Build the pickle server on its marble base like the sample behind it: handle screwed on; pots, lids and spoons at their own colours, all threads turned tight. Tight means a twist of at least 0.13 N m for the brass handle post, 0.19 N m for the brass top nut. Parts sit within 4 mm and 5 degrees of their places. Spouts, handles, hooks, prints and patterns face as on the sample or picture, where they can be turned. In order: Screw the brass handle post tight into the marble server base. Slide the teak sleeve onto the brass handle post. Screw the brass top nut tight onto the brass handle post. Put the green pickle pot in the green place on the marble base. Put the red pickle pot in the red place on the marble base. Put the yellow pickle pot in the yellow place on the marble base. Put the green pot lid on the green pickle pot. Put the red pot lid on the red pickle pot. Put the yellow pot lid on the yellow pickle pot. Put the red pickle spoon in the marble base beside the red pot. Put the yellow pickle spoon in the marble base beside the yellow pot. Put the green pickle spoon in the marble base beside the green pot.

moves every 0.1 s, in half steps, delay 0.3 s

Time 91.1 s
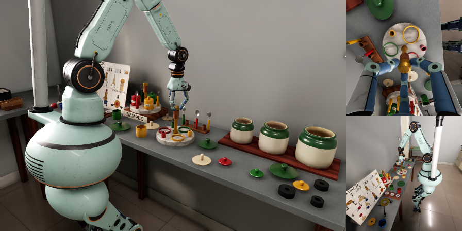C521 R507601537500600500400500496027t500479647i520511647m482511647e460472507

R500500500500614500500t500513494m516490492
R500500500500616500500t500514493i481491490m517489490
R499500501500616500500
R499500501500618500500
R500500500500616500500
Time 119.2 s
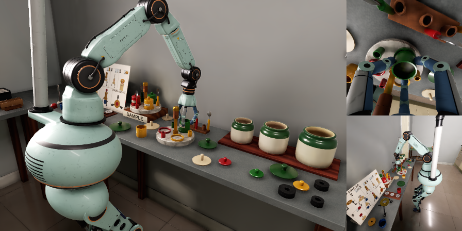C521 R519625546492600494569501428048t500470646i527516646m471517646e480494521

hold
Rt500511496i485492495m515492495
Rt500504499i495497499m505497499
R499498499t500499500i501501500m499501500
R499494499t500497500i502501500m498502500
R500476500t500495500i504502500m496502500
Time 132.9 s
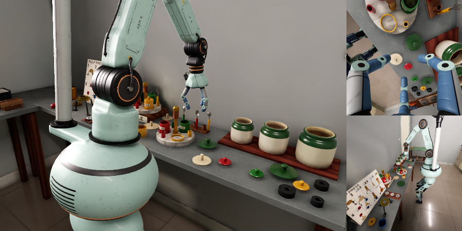C521 R530590508510600501599490496067t500459646i536521646m464520647e482464466

hold
R486490506500496500500
R468482517497492500500
R440488532496484499500
R415500544496478499500
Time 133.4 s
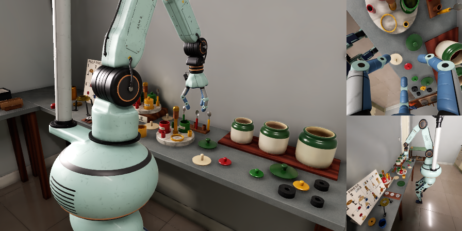C521 R529589508510600500599490496067t500459646i536521646m464520647e480463466

R398510553493472499500
R390514556493472499500
R386518560497482500500
R384522559499492501500
R389528557
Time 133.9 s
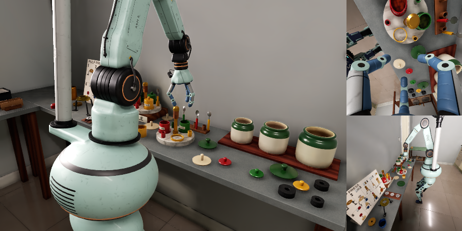C521 R512588517511599498599489513067t500459646i536521646m464520647e475462467

R393534556
R394548554
R401562550
R425574539
R446580529
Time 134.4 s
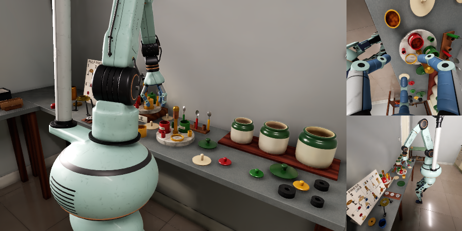C521 R481595532512599497597489522067t500459646i536521646m464520647e468466479

R468576517
R486566506
R496548502
R500530500
R500518500
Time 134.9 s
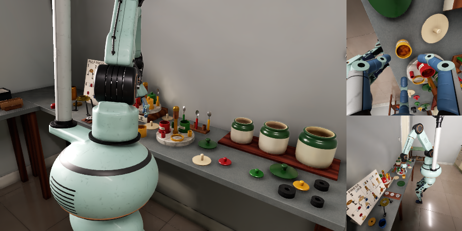C521 R462614542512599496597489522067t500459646i536521646m464520647e462478499

R500510500
hold
hold
hold
R506514500
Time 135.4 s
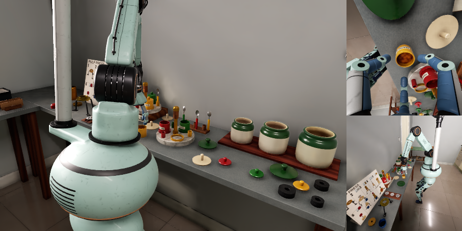C521 R462622542511599497597489521067t500459646i536521646m464520647e461483504

R510528501
R507538501
R503538500
R500530500
R500520500
R500512500
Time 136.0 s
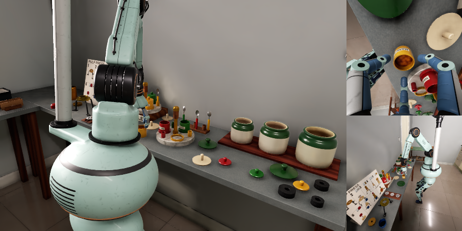C521 R463627542511599497597490521067t500459646i536521646m464520647e462486508

hold
hold
hold
Rt500505500i496498500m505498500
R500502500
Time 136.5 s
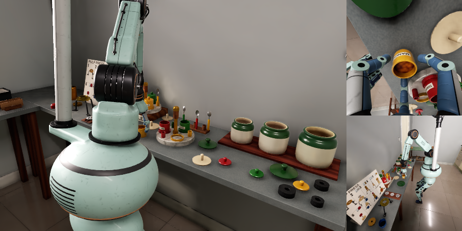C521 R463632542511599497597489521067t500459646i536521646m464520647e462490511

Rt500505500i496498500
Rt500505500i496497500m504497500
Rt500505500i496497500m504497500
Rt500505500i496497500m504497500
Rt500501500i496498500m501500500
R500496500t500503499i496498499m505497499
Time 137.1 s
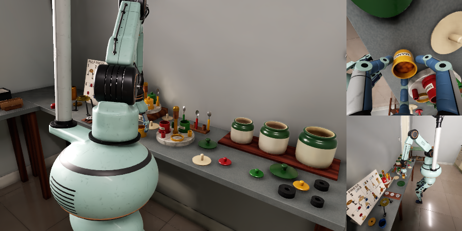C521 R463632542511599497597489521054t500466647i531518646m470517647e462490511

R500478500t500509497i489494496m512493496
R501456499t500516495i482490493m519489492
R501428496t500516494i481489492m520488491
R504408487
R512398467
R521402443500494500500t500515495
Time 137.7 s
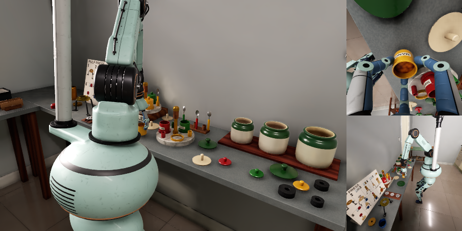C521 R463628542511599497597489521048t500468646i528516646m472516646e462487508

R534432414500466500500
R548468394499438499500
R566490403497430500500
R586500429499430501500
R601504471500430500500
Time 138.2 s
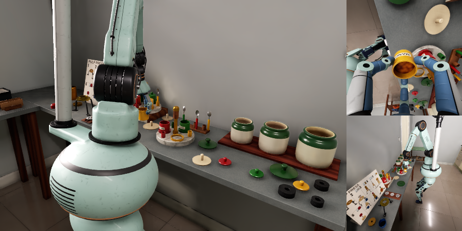C521 R468604530512599499594489532048t500468646i528516646m472516646e465468484

R608506511499432499500
R607520529499432499500
R597536534500436497500
R573552527500456497500
R544564517499480499500
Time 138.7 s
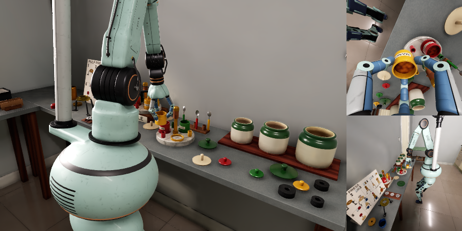C521 R492604516509599506554490583048t500468646i528516646m472516646e474464474

R519558509m518487492
R506540505501500499500
R501522501
R500510500
hold
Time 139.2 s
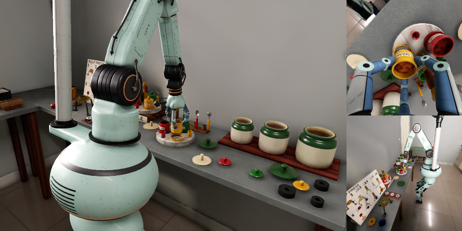C521 R508617522507599508524490597048t500468646i528516646m472516646e487475487

hold
R503502500
R506506497
R504510498
R501512499
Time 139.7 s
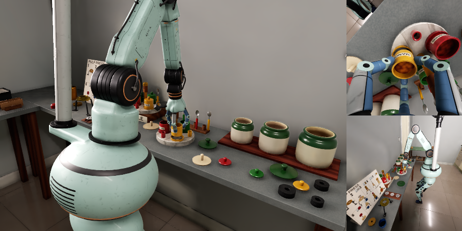C521 R508620522508599509524489596048t500468646i528516646m472516646e488477489

R500518500
R500522500
R500518500
R500510500
R499506499
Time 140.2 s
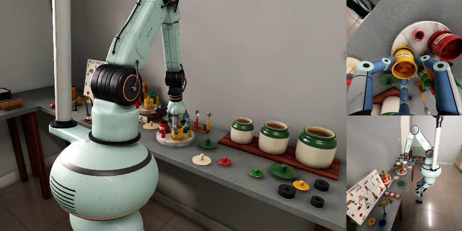C521 R509624522508599509524489596048t500468646i528516646m472516646e490479491

hold
hold
R500502500t500511497i487491495m514491495
R500498500t500504499i495497499m505497499
Rt500499500i501501500m499500500
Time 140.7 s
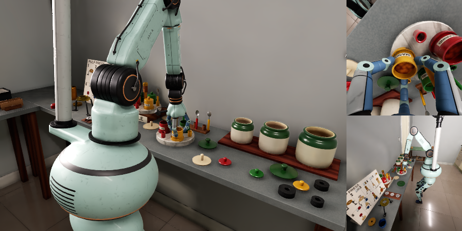C521 R509626522508599509524489596048t500469646i527516646m472516646e491481493

R500494497t500497500i503502500m497501500
R500478497t500495500i504502500m496502500
R500458497t500492500i507504500m493504500
R507442484i506503500m495503500
R516436466500502500500i504502500
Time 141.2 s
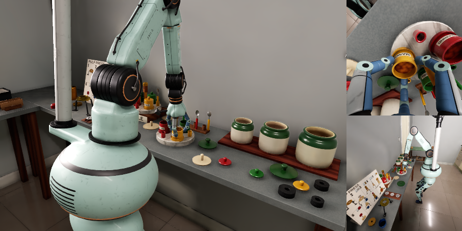C521 R509626522508599509524489597052t500466646i529517646m470517647e491481492

R529456431499514501500t500499500
R541480401499530501500
R550498385497558503500
R554508381496584504500
R563512383496594504500
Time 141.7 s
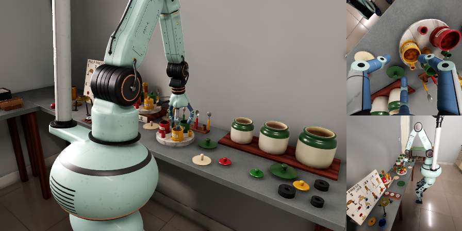C521 R512612513508599509528489595067t500459646i536521646m464520647e487471479

R573512390496596504500
R586512400499596504500
R600514408499598504500
R611514426499596504500
R620514440500596503500
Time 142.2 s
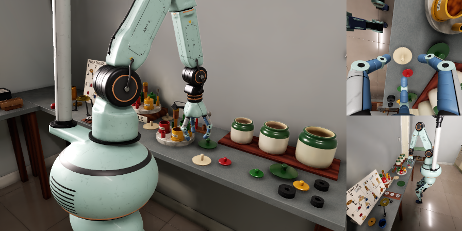C521 R528613483507600501585493552067t500459646i536521646m464520647e496470468

R624514452500594503500
R628514461503594503500
R618518468503588500500
R602524473503576500500
R583532479500550500500
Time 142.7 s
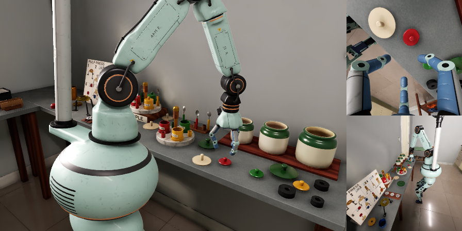C521 R559617463501600498593498465067t500459646i536521646m464520647e515479459

R560536485499524499500
R534534493500508497500
R513528498
R501518499
R500508500
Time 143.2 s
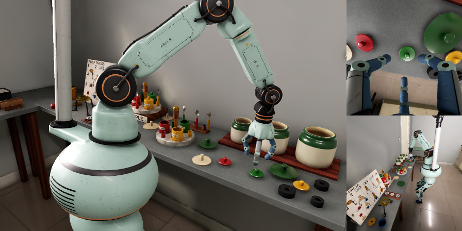C521 R584624457499600500559501419067t500459646i536521646m464520647e530493455

hold
hold
hold
R497518500t500511500i490494500m511494500
R496534499
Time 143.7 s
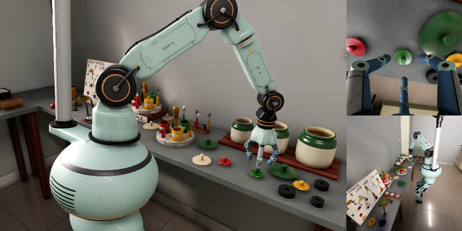C521 R586628457500600500559500419067t500459646i536521646m464520647e533497455

R497536500t500512500i490494500m511494500
R500526500t500511500i490494500m510495500
R500518500t500503499i496497499m505497498
R499512499t500503500i497498500m504498500
Rt500503499i496498498m504498498
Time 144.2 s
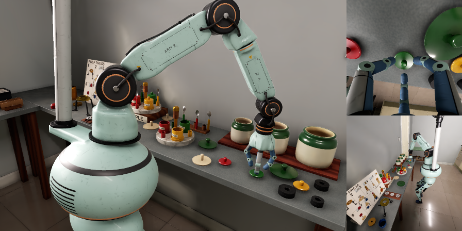C521 R585634457500600500559500419042t500471646i526515646m475514647e535500455

Rt500509497i489494496m511494496
Rt500501500i498499500m502499500
Rt500504499i494496498m506496498
Rt500497502i503502502m497501502
Rt500501501i500500502m500500502
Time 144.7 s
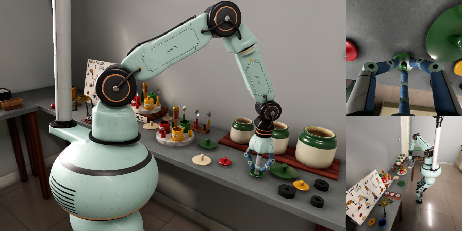C521 R585636456500600500559500419021t500480644i516509644m485509644e536502455

R500502500t500502501i500500502m500500502
Ri498499501m502499501
Rt500504500i497498500m504498500
Rt500504500i496498500m504498500
Ri496498500m504498500
Rt500504500i496498500m504498500
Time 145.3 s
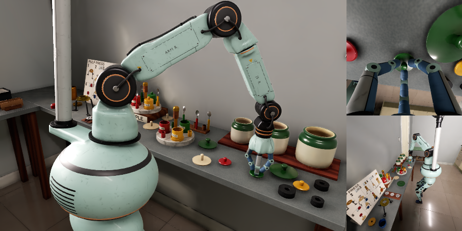C521 R585637456500600500559500419017t500483646i515508646m486508646e536502455

Rt500499500i499499499m501499499
Rt500505498i493496496m507496496
R500498500t500510495i487493492m513493492
R500482503t500513493i485491490m516491490
R497462506i485492491
R485444519t500511494m514492491
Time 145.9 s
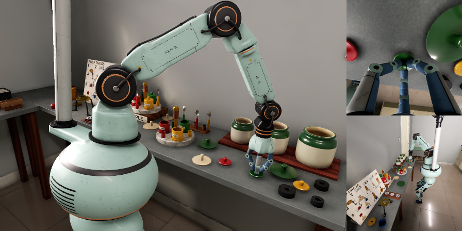C521 R585637456500600500559500419011t500485646i512507646m489506646e536502455

R474436536500498500500
R457436561500490500500m514491491
R442438580499480501500
R435446590499472501500
R431454594501468501500
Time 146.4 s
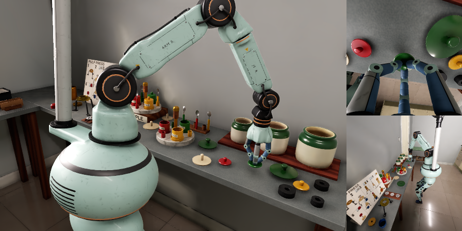C521 R582626461501600500559500419009t500487645i511507646m490506646e530493457

R429462596501468501500
R429464598500470503500
R428468600500470503500
R428470600501468501500i486491492
R429470598501468501500
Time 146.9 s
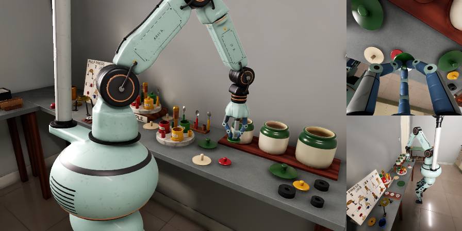C521 R564612485501600500578500437009t500486645i511507646m490506646e513480468

R429470598501468501500
R427468601501470501500
R427470601500470500500
R428470600500468500500
R432472595501470501500
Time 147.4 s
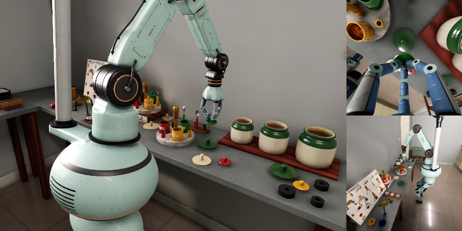C521 R544603512500600500593500462009t500486645i511506646m490505646e499475477

R438486587501476501500
R446504575501482501500
R461532554501490501500
R478558532501496501500
R490568513
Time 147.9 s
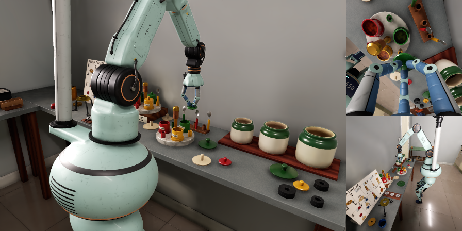C521 R523596540501600499600499491009t500486645i511506646m490505646e488476487

R500560503
R501546499
R501530499
R499516499
R500508500
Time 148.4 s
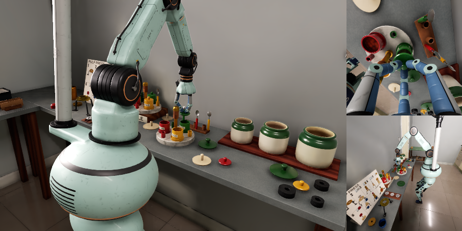C521 R519611546500600500600500494009t500486645i511506646m490505646e491484496

hold
hold
hold
R501502499
R501506499
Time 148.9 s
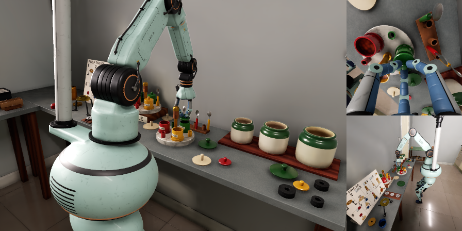C521 R519614546500600500600500494009t500486645i511506646m490505646e492485497

R501510499
R500512500
R500516500
R500518500i487490491
R500516500
R500510500
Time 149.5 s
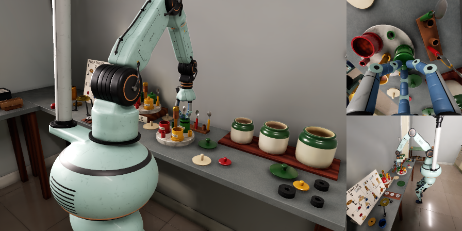C521 R519617546500600500600500494009t500486645i511506646m490505646e493486498

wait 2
Rt500506497i493495496m507496496
R500500500t500501500i499500500m501500500
R500498500t500498500i502501500m498501500
R500494500t500496500i503502500m496502500
R500478500t500493500i506503500m492504500
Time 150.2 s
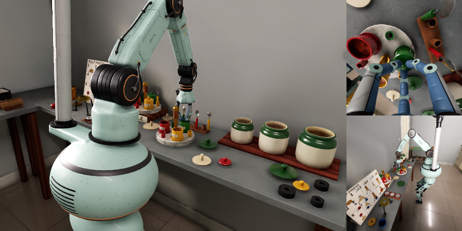C521 R519619546500600500600500494010t500486646i512506646m490505646e493488499

R500456500500502500500t500494500i506504500m493504500
R499430499500512500500t500497501
R503416497500522500500
R519424482499526501500m499501501
R539452465499526501500i500500501
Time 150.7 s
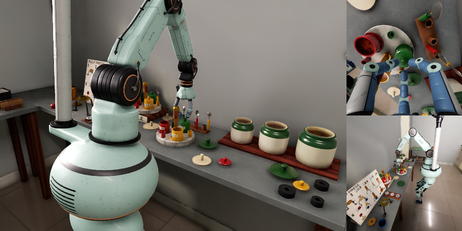C521 R519612546500600500600500492025t500478646i518510646m483510646e492485497

R562488443500530500500
R580518424500536500500
R586536414499540499500
R585544407499542499500
R576546399500544500500
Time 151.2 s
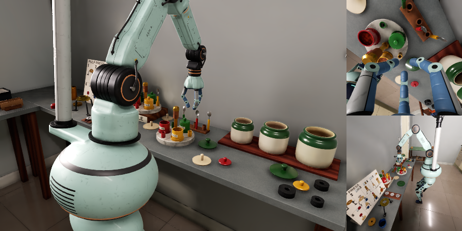C521 R530600536500600501594501466028t500478647i519511647m481511647e491477486

R566544389500542500500
R550546382499542499500
R539544383499542499500
R529542387499540499500
R521540399499534499500
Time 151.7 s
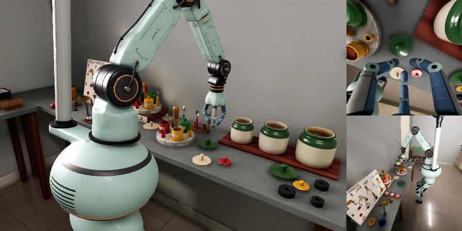C521 R552613505499600501570501429028t500478647i519511647m481511647e508481477

R516540416499528499500
R512536440499520499500
R507532463499512499500
R504526481
R503516494
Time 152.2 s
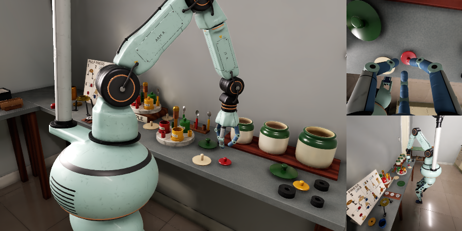C521 R558624480500600501546501411028t500478647i519511647m481511647e518485468

R500508500
hold
hold
R500500500
hold
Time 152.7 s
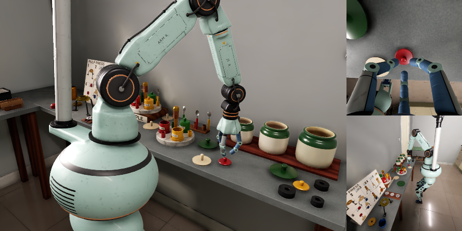C521 R558628478500600500544500410028t500478647i519511647m481511647e521487468

R500504500
R500518500
R500530500
R500532500
R500526500
R500518500
R500510500
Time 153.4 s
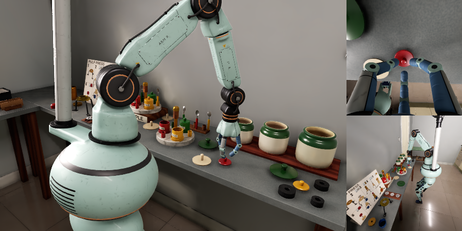C521 R558632477500600500544500410028t500478647i519511647m481511647e523490469

R500506500
hold
hold
hold
Rt500506500i495497500m505497500
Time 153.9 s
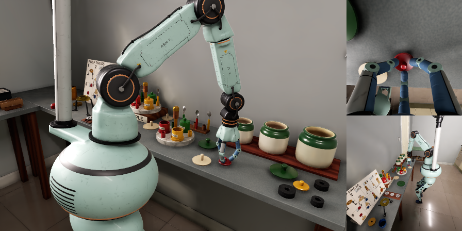C521 R558636477500600500544500410028t500478647i519511647m481511647e525493470

R500502500
Rt500506500i495497500m505497500
Rt500506500i495497500m505497500
Rt500506500i495497500m505497500
Rt500506499i494497499m505497499
Rt500503498i495497497m505497497
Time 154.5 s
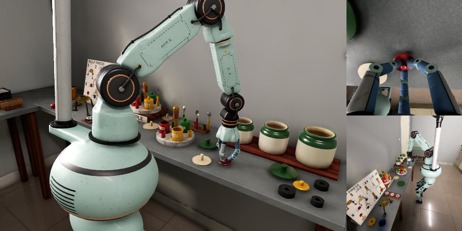C521 R558636478500600500544500410016t500485647i514508647m486508647e525494470

R500496500t500508495i489494493m511494493
R500480500t500512493i484491489m516491489
R497458503t500513493i483490489m517490489
R489436509
R479418519i484491490
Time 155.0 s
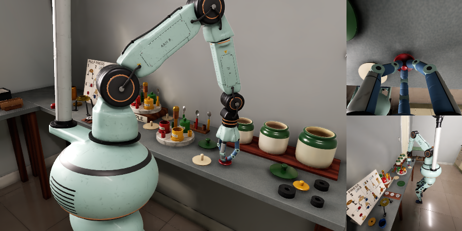C521 R558635478500600500544500410009t500488647i511506647m489507647e525493470

R463410537
R445408555499498501500
R431416570499488501500
R425428577499476501500
R419440583500462503500
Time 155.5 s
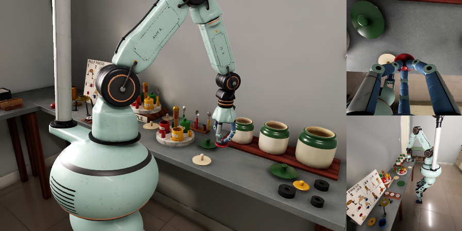C521 R550612486500600500545500411009t500488646i511506646m489506646e507476469

R414446589501450501500
R411450589501444501500
R412454588500444503500
R412456590500442503500
R414458592501442501500
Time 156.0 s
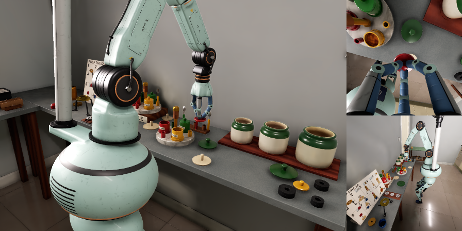C521 R528596508501600500574499433009t500488646i511506646m489506646e486466470

R414458592501444501500
R416462586500448503500
R423476579500456503500
R436498566501470501500
R456534547501484501500
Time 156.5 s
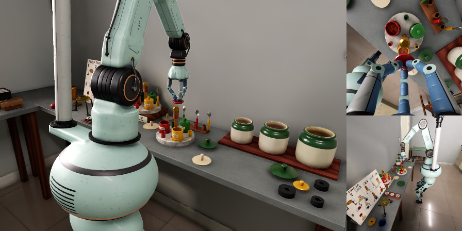C521 R506585530501600499597499475009t500488646i511506646m489506646e477464471

R475566526
R490590510
R497598503
R501586501
R500572500
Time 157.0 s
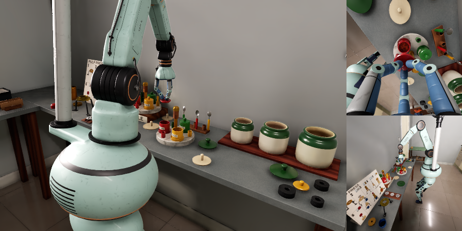C521 R493592542501600499600499494009t500488646i511506646m489506646e475468481

R499552499
R500534497
R501516499
R500508500
hold
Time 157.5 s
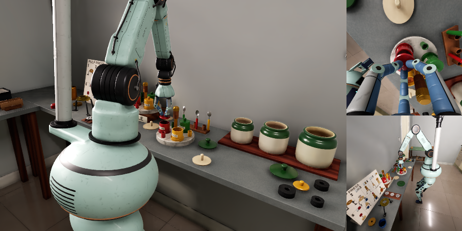C521 R493612543500600500600500494009t500488646i511506646m489506646e479478495

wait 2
R500502503
R499506504
R499510501
R500512500
R500516500
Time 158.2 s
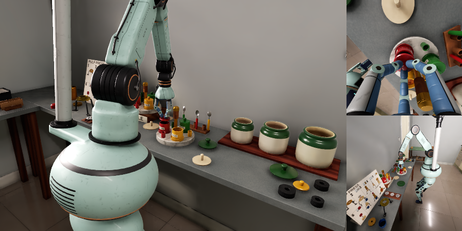C521 R493614543500600500600500494009t500488646i511506646m489506646e480479496

R500518500
R500516500
R500510500
R500504500
hold
